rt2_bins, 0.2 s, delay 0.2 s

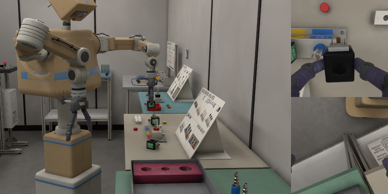R 297 -302 1017, 1 0 -100, 0 100 0, 126, tips 0 -74 146, 0 74 147. L 277 429 1009, 0 0 -100, -53 85 0, 36, tips 0 26 146, 0 -26 146. Base. Camera 1121 -1435 1426, -42 89 -19, 90 43 1

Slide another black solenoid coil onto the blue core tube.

0 128 127 128 128 128 128 0 128 128 128 128 128 128 134 121 122 128 128 128 213 128 128 128 128 128 128 128 128 128
